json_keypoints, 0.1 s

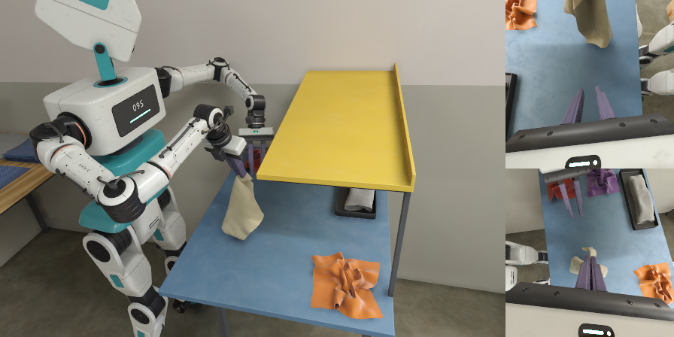R 446 45 242, 8 41 -91, 98 -20 0, 2. L 411 249 115, 11 -42 -90, -96 -27 1, 28. Base. Camera 887 -815 841, -36 77 -52, 92 37 -9
{"right": {"points": [436.2, -4.3, 351.2, 435.3, 47.1, 242.2, 456.9, 42.7, 242.2]}, "left": {"points": [397.5, 300.2, 223.2, 387.7, 242.9, 115.4, 434.3, 255.9, 115.2]}, "base": [0.0, 0.0, 0.000]}

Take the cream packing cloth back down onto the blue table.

{"right": {"points": [433.8, -18.2, 334.1, 433.1, 29.2, 223.4, 452.6, 25.2, 223.4]}, "left": {"points": [397.5, 300.1, 223.0, 387.7, 242.9, 115.2, 434.2, 255.9, 115.0]}}
